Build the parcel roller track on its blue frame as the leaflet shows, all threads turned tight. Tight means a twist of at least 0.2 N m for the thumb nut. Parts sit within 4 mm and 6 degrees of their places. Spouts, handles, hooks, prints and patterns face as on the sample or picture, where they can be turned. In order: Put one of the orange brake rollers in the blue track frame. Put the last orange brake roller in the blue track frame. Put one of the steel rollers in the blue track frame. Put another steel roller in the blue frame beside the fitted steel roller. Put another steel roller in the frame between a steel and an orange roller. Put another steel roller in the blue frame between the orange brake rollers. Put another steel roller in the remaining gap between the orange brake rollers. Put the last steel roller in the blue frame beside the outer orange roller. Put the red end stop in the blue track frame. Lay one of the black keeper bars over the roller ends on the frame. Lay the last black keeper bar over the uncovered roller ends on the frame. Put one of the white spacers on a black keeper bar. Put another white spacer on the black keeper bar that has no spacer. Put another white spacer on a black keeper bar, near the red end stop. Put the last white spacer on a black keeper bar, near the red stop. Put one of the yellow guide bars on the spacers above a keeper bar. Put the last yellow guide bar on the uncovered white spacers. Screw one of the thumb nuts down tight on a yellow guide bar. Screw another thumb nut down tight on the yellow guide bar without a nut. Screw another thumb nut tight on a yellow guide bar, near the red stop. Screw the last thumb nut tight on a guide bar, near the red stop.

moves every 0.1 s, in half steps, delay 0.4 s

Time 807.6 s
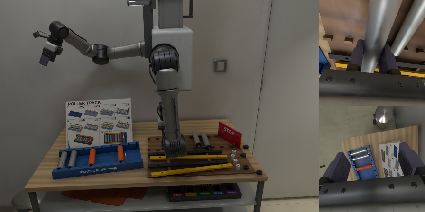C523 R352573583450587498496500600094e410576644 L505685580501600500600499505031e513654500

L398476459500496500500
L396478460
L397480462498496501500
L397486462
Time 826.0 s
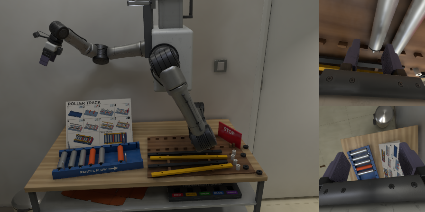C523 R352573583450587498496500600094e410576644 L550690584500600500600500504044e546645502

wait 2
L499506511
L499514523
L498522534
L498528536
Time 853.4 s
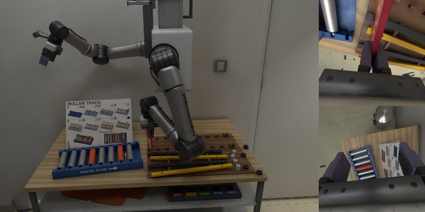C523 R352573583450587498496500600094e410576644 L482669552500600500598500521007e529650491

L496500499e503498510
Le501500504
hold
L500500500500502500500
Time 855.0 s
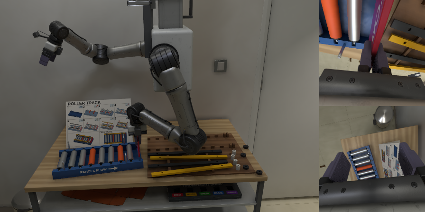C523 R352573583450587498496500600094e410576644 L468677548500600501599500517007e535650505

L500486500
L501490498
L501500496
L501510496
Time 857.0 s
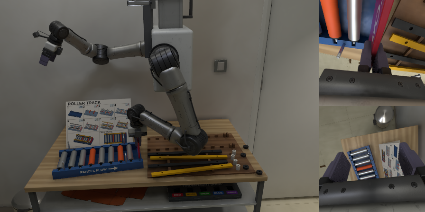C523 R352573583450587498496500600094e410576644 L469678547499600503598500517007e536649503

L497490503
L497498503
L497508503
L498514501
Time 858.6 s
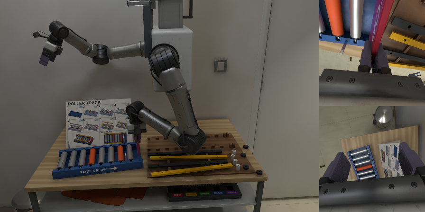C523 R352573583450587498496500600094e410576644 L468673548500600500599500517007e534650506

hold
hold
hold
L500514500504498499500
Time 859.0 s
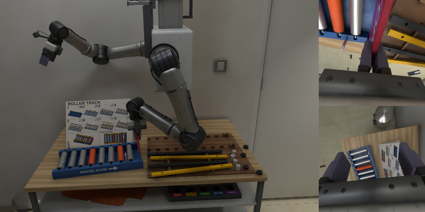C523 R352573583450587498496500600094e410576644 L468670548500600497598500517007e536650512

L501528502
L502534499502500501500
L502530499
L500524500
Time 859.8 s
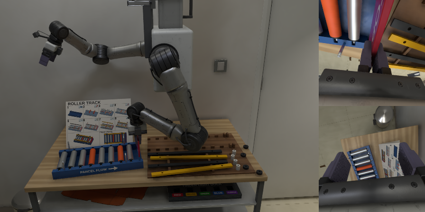C523 R352573583450587498496500600094e410576644 L468677548500600500598500518007e538649510

hold
L500498500
L500488500
L501490496
L500500494
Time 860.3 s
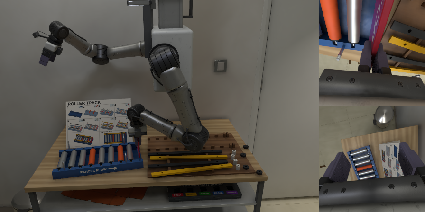C523 R352573583450587498496500600094e410576644 L468678548499600503598500518007e539649509

L501510496
L502516499
L502514499
hold
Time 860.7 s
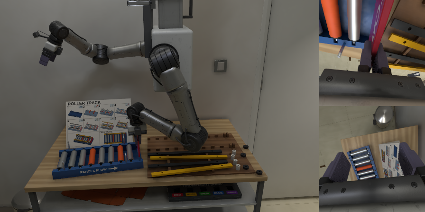C523 R352573583450587498496500600094e410576644 L468676548500600499598500518007e538649509

hold
L500496500
L502488499
L501492498
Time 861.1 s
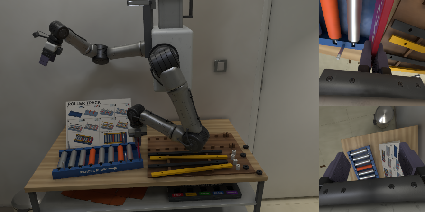C523 R352573583450587498496500600094e410576644 L468678548499600503598500518007e539649508

L500500494
L501510496
L501514498
L502514499
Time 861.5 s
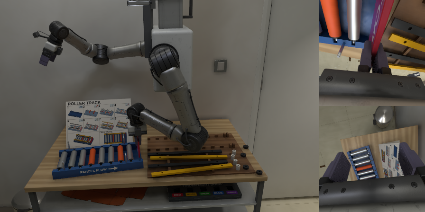C523 R352573583450587498496500600094e410576644 L469676548500600499598500518007e538649509

hold
L501508502
hold
L501506502
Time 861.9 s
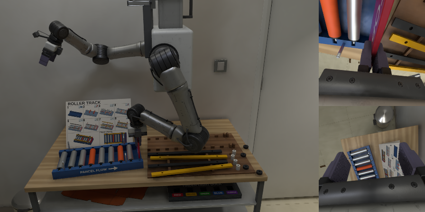C523 R352573583450587498496500600094e410576644 L469678547500600503598500518007e539649508

L501498502
L501492502
L501490502
L503492503
L504500505500500500500
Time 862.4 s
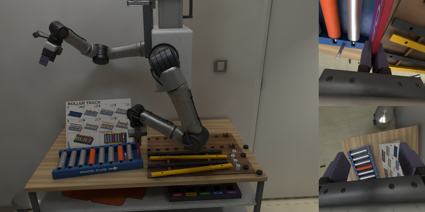C523 R352573583450587498496500600094e410576644 L469678547500600503598500518007e539649507

L501508504
L501512502
L502514499
L502512499
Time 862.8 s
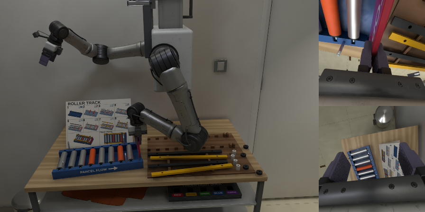C523 R352573583450587498496500600094e410576644 L469676547500600499598500518007e538649509

hold
hold
L502496501
L502480499
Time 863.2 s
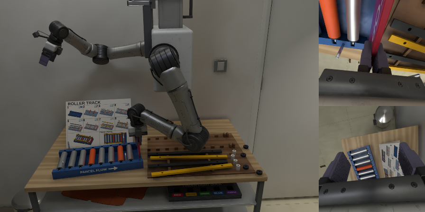C523 R352573583450587498496500600094e410576644 L469678548500600502598500518007e539649508

L501464496
L501456489e495502510
L501470477498500501500e499500498
L503488468496500499500e502498485
L502498472496500499500
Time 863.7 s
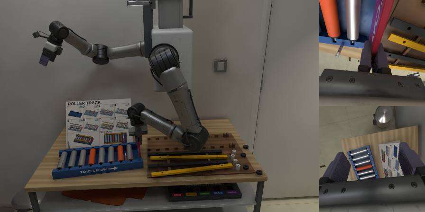C523 R352573583450587498496500600094e410576644 L469676548500600499598500518007e538649509

L501500483
L500502494
hold
hold
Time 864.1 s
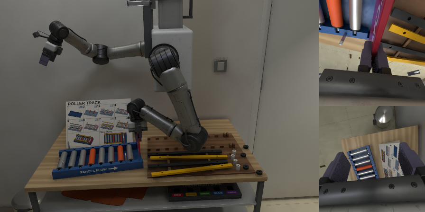C523 R352573583450587498496500600094e410576644 L470670544500600498598500518007e538649508

hold
L500512500502502501500
L500526500504502501500
L499532498
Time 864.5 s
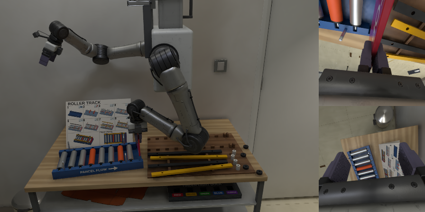C523 R352573583450587498496500600094e410576644 L470670541501600496598500518007e538649506

L500528500
L498524501
L500518500
L500510500
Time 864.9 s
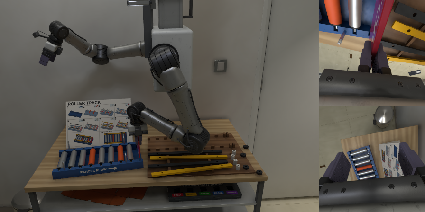C523 R352573583450587498496500600094e410576644 L470674541501600498599500517007e539649505

hold
hold
L500516500
L500532500
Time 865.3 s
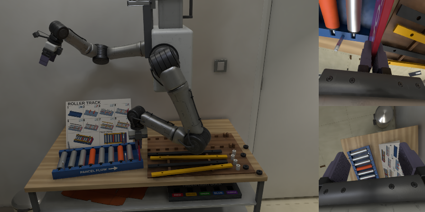C523 R352573583450587498496500600094e410576644 L470679541500600498598500517007e540648504

L500536500
L500528500
L500516500
hold
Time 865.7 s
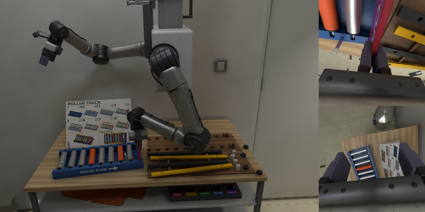C523 R352573583450587498496500600094e410576644 L470681541500600498599500517007e540648503

hold
L501502502498500501510
hold
hold
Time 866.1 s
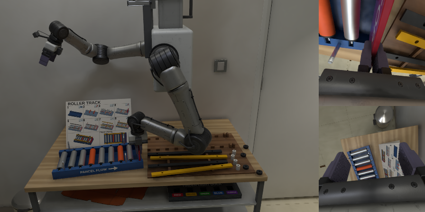C523 R352573583450587498496500600094e410576644 L470686541500600499599500517007e541648502

hold
hold
L500500500
L499496498
L499480498
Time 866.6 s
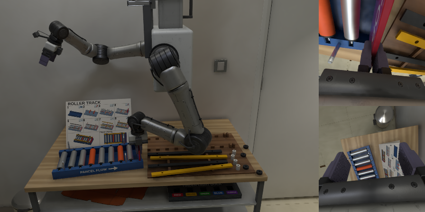C523 R352573583450587498496500600094e410576644 L470686541500600499599500517007e541648502

L500462500
L505448503
L510446505500502500500e502500514
L512464507500512500500e499500502
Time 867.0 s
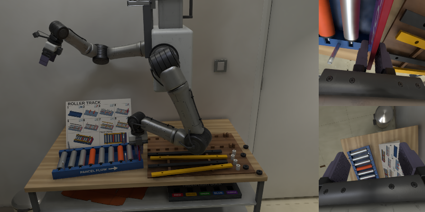C523 R352573583450587498496500600094e410576644 L470686541500600498599500517017e541648502

L512484507499524498500e494500485
L514496506499532498500e492500473
L517502509500536500500e493500469
L522504512502538499500e495500468
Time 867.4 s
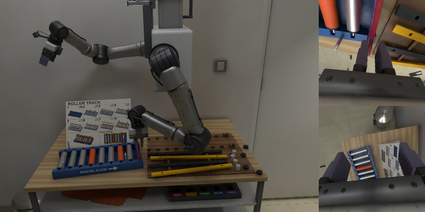C523 R352573583450587498496500600094e410576644 L471676541500600498599501516017e541648504

L524506512502538499518e495500470
L525508513500538500500e495498470
L527510515500538500500e493496471
L530512516500538500500e494496473
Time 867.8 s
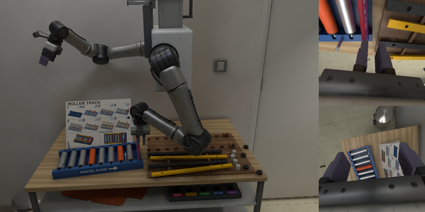C523 R352573583450587498496500600094e410576644 L474674543500600498600500495017e539648499

L529514514502538499500e494498475
L525514513502538499500
L520512511500538500500
L520510511500538500500
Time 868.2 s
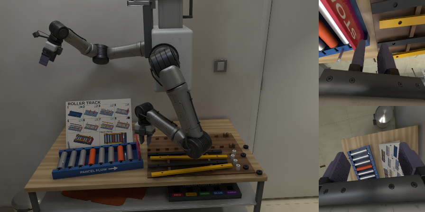C523 R352573583450587498496500600094e410576644 L479675546499600498595500470026e538648492

L520510511500538500500
L522512510501538498500
L522514512501538498500
L520514513500538500500
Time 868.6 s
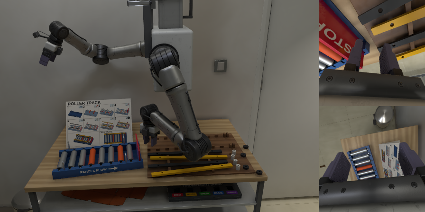C523 R352573583450587498496500600094e410576644 L485679549499600499580500441035e536647487

L522514512500538500500
L522514512500538500500
L524514512502538499500
L522516512502538499500e489500493
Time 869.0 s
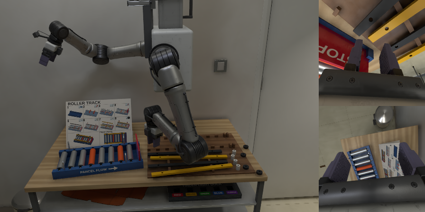C523 R352573583450587498496500600094e410576644 L490681551499600499560500420035e532648483

L524516512500536500500e491500497
L522514512500534500500
L517512509500530500500
L512508507499520498500
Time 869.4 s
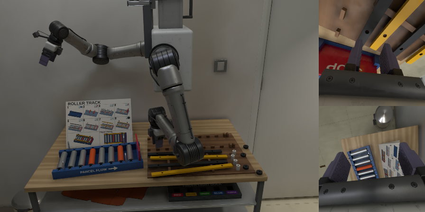C523 R352573583450587498496500600094e410576644 L495684554499600500535500406035e528648480

L507504504499510498500
L503502503502504499500
hold
L499500498500500500500
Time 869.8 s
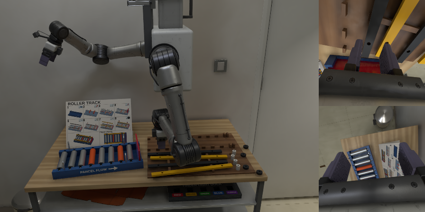C523 R352573583450587498496500600094e410576644 L499688556499600500510500400035e525648479

hold
L500500500
hold
L504500501
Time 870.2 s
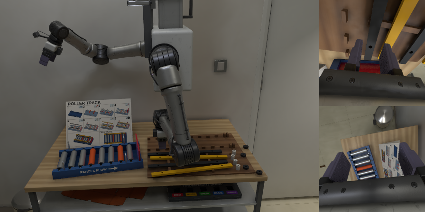C523 R352573583450587498496500600094e410576644 L500688557499600500505500400035e524648479

L519504501
L538508501
L567512501
L591516504
L599520504
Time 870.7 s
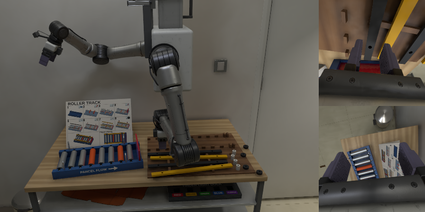C523 R352573583450587498496500600094e410576644 L501688557499600500505500400035e524648479

L597520504
L576522502
L552526501
L525528501
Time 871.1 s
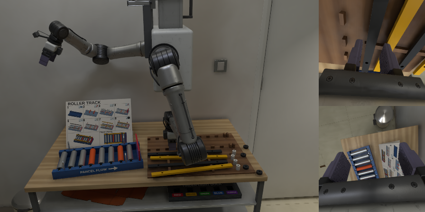C523 R352573583450587498496500600094e410576644 L517691558499600500505500400035e531646477

L506526500499502498479
L498518501
L498508501
hold
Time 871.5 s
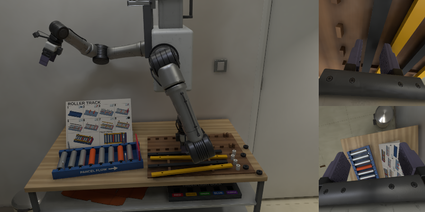C523 R352573583450587498496500600094e410576644 L531696558499600500505500400035e539643477

hold
hold
hold
hold
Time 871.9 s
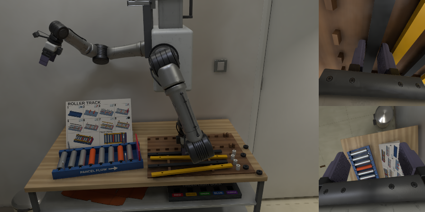C523 R352573583450587498496500600094e410576644 L532700558500600500504500400022e539643477

L500482500e512494498
L498460501e514492498
L494436500
L482418501
L461418503500498500500
